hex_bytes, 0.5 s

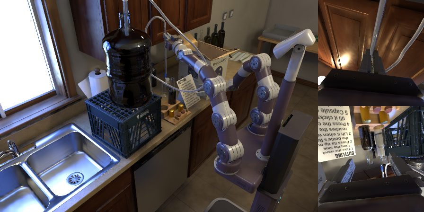R 267 886 1450, -90 33 27, -29 0 -96, 94. L 39 513 1464, -45 -17 88, -89 1 -45, 9. Base. Camera 2012, -1 57 82, 100 1 0

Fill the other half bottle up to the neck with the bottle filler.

8008008008008008000008468AC7B37B47F880DFFF800800800
